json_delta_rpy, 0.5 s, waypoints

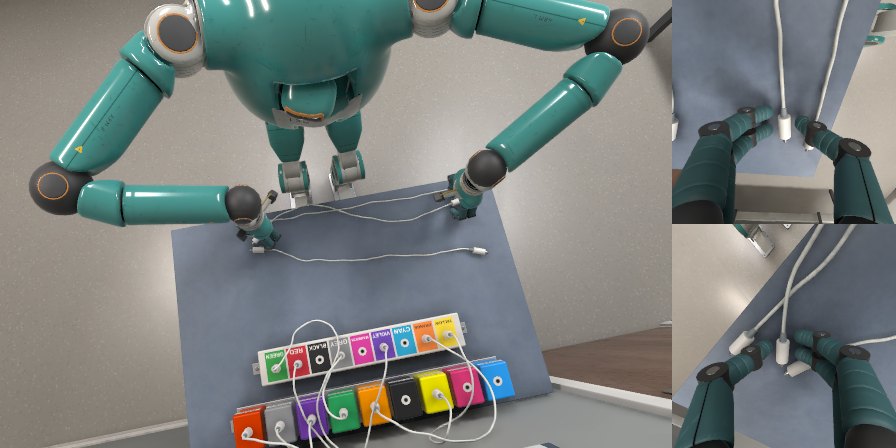R 352 -190 17, 0 -4 -100, 67 74 -3, 24, tips 0 -21 145, 12 19 146, -12 20 146. L 359 302 19, -4 3 -100, -100 -9 3, 23, tips 0 21 145, 12 -20 147, -12 -20 147. Base. Camera 618 -48 992, -26 5 -97, 18 98 0

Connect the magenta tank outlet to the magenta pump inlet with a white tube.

{"right": {"position": {"x": -1.4, "y": -1.4, "z": -1.4}, "rotation": {"roll": -0.1, "pitch": 0.1, "yaw": 0.0}, "grip": 0.11, "thumb": {"thumb_x": 0.0, "thumb_y": 5.0, "thumb_z": 0.0}, "index": {"index_x": 0.0, "index_y": -3.6, "index_z": 1.1}, "middle": {"middle_x": 0.0, "middle_y": -5.0, "middle_z": 0.0}}, "left": {"position": {"x": -1.1, "y": 0.5, "z": -3.6}, "grip": 0.11, "thumb": {"thumb_x": 0.0, "thumb_y": -4.0, "thumb_z": 0.0}, "index": {"index_x": 0.0, "index_y": 4.8, "index_z": 0.4}, "middle": {"middle_x": 0.0, "middle_y": 5.1, "middle_z": -0.1}}, "base": {"forward": 0.1, "left": 0.0, "turn_left": 0.0}}
